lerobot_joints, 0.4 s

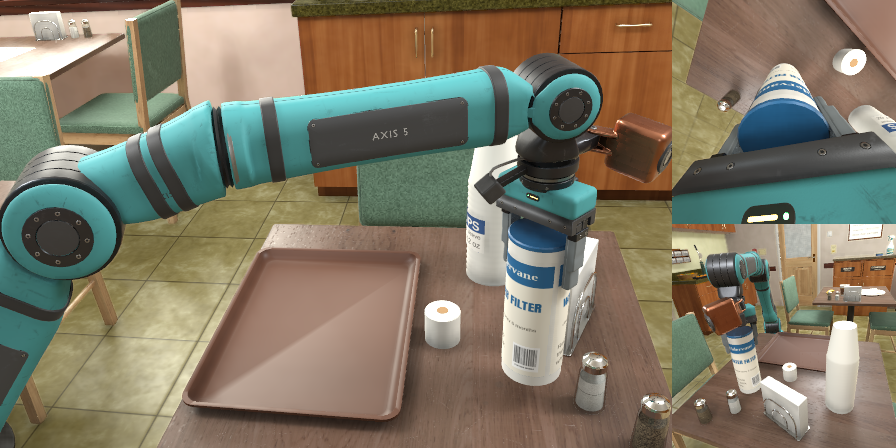R joints 29 31 57 0 91 -29, 847 -442 954, 0 0 -100, 0 100 0, 80. Camera 218 -871 1438, 51 71 -49, 78 -62 -8
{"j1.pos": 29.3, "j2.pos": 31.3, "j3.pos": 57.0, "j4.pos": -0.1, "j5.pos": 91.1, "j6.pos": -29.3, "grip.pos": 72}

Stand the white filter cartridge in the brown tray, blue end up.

{"j1.pos": 27.2, "j2.pos": 20.1, "j3.pos": 74.0, "j4.pos": -0.1, "j5.pos": 85.4, "j6.pos": -27.2, "grip.pos": 65}
